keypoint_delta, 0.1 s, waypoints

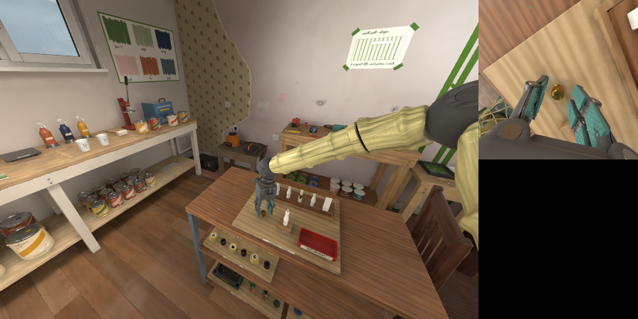R 116 566 557, -1 100 2, 97 1 23, 46. Camera 1407, 0 47 88, 100 0 0

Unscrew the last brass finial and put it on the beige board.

R502481500499500513500500508
